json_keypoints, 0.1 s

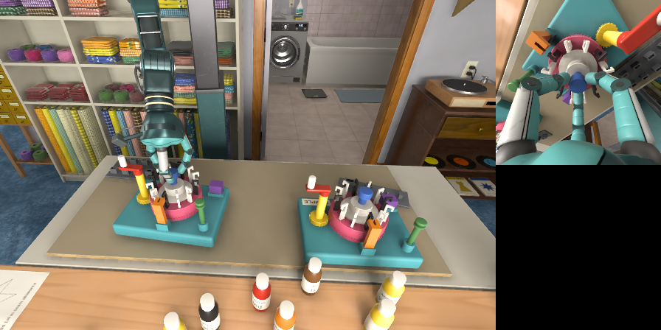R -32 555 155, 0 0 -100, 0 -100 0, 29, tips 0 -24 152, 19 11 153, -20 11 153. Base. Camera -168 1089 559, -8 -80 -59, -100 10 0
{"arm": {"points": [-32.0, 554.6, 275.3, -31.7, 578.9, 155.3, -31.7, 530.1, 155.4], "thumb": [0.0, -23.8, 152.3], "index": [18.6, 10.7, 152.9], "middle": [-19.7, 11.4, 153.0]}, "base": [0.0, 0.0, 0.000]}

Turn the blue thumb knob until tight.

{"arm": {"points": [-32.4, 554.9, 274.6, -26.6, 569.2, 154.6, -38.0, 540.6, 154.6], "thumb": [0.0, -13.6, 148.3], "index": [8.1, 5.0, 146.9], "middle": [-8.5, 4.3, 146.9]}, "base": [-0.1, 0.0, 0.000]}
